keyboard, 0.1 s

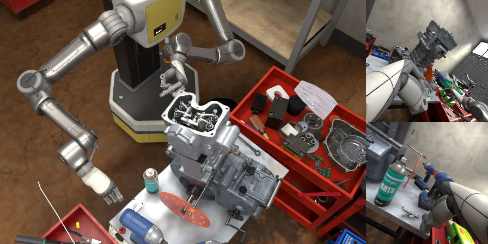R -231 1267 439, 31 93 -21, 66 -37 -65, 10, tips 17 32 122, 18 70 124, 7 47 80, -11 43 71. L -65 1102 779, -66 30 -69, -70 7 71, 0, tips 23 -48 87, 19 -50 134, 6 -47 81, -11 -43 72. Camera 1361, 1 86 51, 100 -1 0

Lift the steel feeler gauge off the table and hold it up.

R> x1
